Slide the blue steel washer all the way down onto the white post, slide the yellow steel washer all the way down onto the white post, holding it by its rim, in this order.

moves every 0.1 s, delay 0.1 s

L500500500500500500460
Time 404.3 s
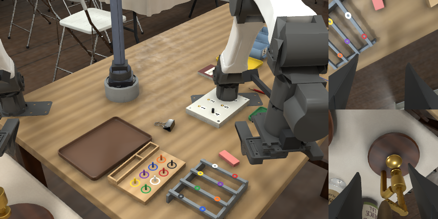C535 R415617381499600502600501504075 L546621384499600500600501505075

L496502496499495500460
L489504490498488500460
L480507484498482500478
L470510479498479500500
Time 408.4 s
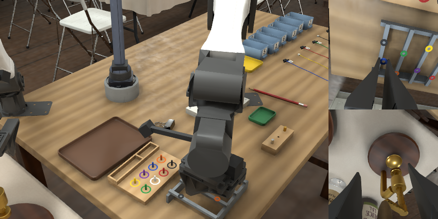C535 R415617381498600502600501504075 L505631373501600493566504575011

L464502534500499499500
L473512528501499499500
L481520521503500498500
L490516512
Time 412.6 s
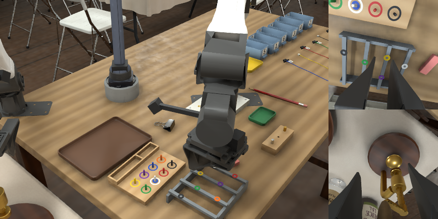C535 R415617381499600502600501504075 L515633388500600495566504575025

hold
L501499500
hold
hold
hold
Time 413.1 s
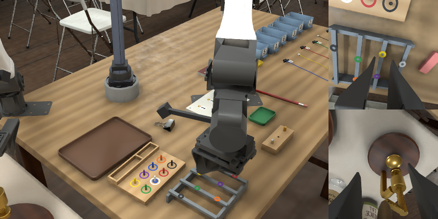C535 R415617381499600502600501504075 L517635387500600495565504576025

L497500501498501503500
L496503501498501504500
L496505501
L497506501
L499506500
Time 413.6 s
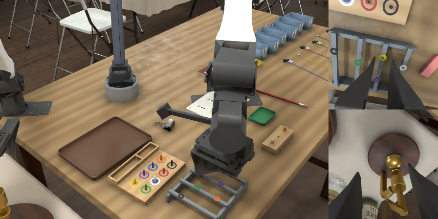C535 R415617381499600502600501504075 L516636388497600494566506575025

L500506500
hold
L499502501499500501500
hold
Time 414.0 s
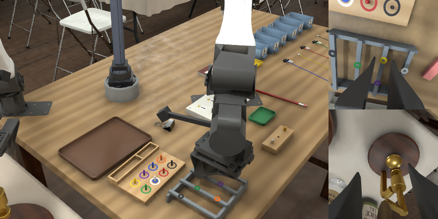C535 R415617381499600502600501504075 L516638387497600493566507575025

hold
hold
hold
L500499500499500501484
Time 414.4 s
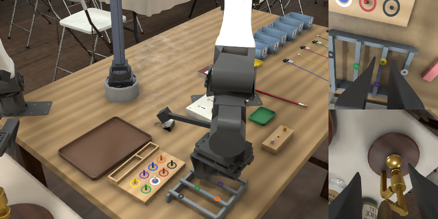C535 R415617381499600502600501504075 L516638388497600494566507575025

hold
L500498500
hold
L500498500499500501497
L500498500499500501506
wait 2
L497487499498500502500
L493478498497500503500
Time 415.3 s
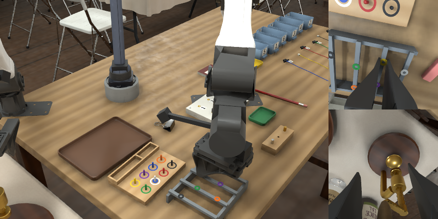C535 R415617381499600502600501504075 L516638388497600493566507575011

L482473497496500503500
L470474495495500504500
L457483494
L450493494497500504500
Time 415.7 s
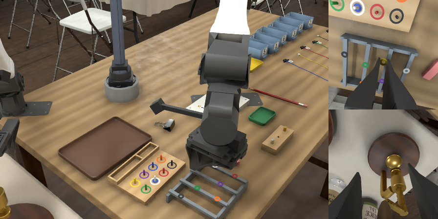C535 R415617381499600502600501504075 L508632387494599490565511575011

L449499495497500504500
L453506497
L466514502499500502500
L479520504500500502500
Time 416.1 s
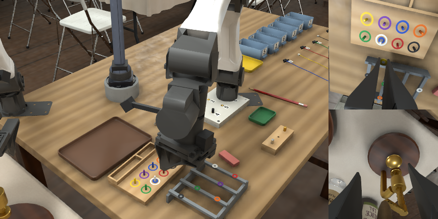C535 R415617381499600502600501504075 L493632386491599487565516574011

L489518504
hold
hold
hold
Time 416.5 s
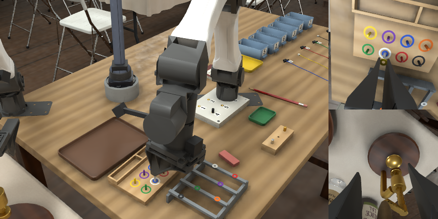C535 R415617381499600502600501504075 L490635387490598486565517574011

L498507502501500500500
L497508501500500501500
L497510501
L498510502
L498508502
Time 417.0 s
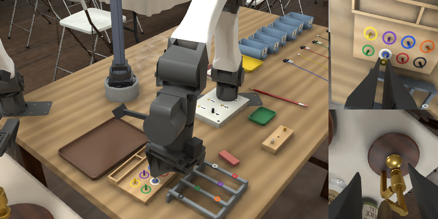C535 R415617381499600502600501504075 L490637386489598485565518574011

hold
hold
L498505503501500501500
hold
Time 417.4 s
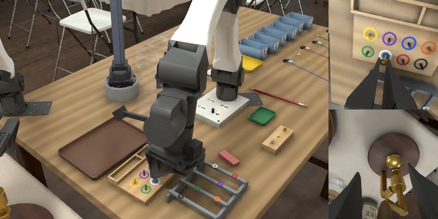C535 R415617381499600502600501504075 L490637386489598485565519574011

hold
L499507502502500500500
L499510502503500499500
L499512503
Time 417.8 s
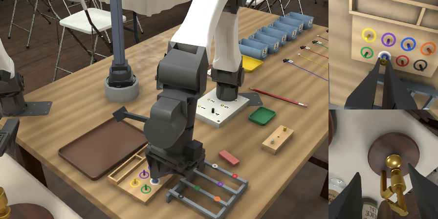C535 R415617381499600502600501504075 L490639387489598486565518574011

L499512502
L499511502500500500500
L499511502
hold
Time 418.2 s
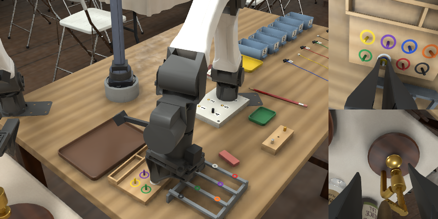C535 R415617381499600502600501504075 L490641387489598486565518574011

hold
hold
L499505501500500500514
L498503501
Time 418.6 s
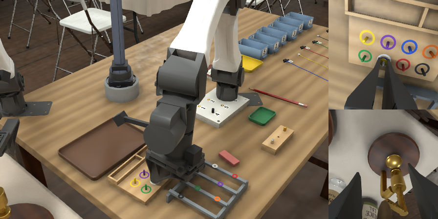C535 R415617381499600502600501504075 L490641386489598485565518574022

hold
hold
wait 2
L498488500500500500500
L498472499498500501500
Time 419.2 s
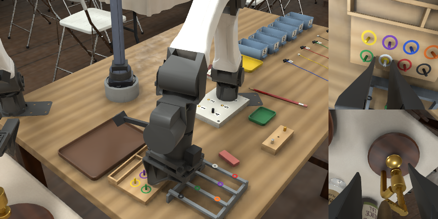C535 R415617381499600502600501504075 L490640386489598485565519574025

L498457498
L498448497
L497449497
L497456499
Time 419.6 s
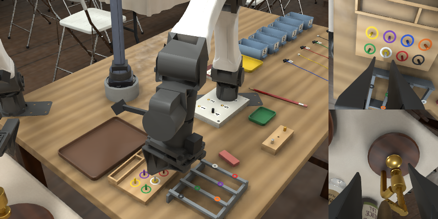C535 R415617381499600502600501504075 L490629386489598485565519574025

L498470500
hold
hold
L498492500
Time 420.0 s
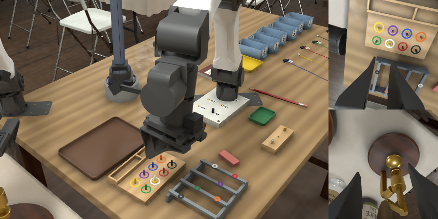C535 R415617381499600502600501504075 L490621386489598485565519574025

hold
hold
hold
hold
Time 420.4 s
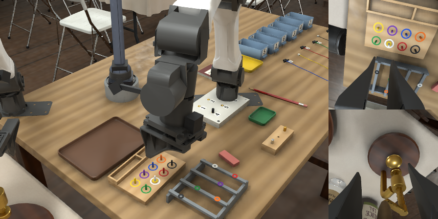C535 R415617381499600502600501504075 L489621386489598485565519573025

hold
hold
hold
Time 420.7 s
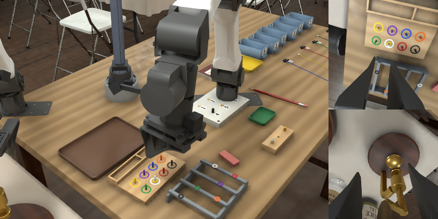C535 R415617381499600502600501504075 L489621386489598485565519573025

hold
hold
hold
hold
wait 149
done
